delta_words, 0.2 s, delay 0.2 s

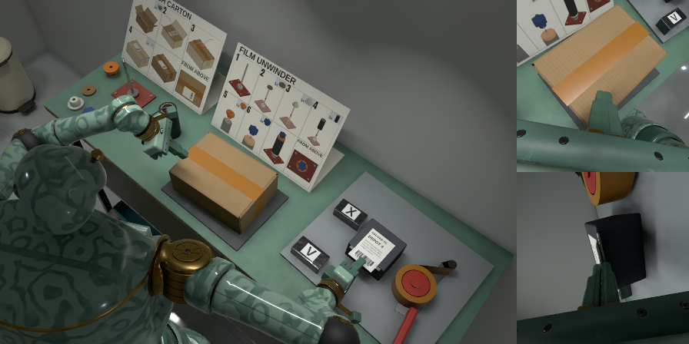R 277 1217 521, 67 29 69, -20 96 -21, 0. L -202 1113 801, 59 81 -1, -2 0 -100, 0. Base. Camera 1312, 1 83 55, 100 -1 0

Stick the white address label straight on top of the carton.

R right 8 up 25 away 8 tipnear 1 tipleft 1 close 1 L right 1 tipaway 0 B500500500
